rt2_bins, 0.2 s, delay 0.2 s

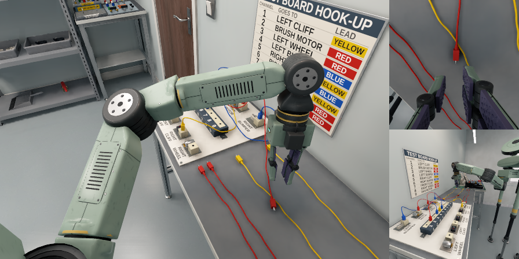R 711 -41 129, -15 -15 -98, 74 -68 -1, 22. Base. Camera 337 -190 593, 46 59 -66, 77 -64 -4

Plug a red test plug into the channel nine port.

0 129 128 122 128 128 130 208 128 128 128
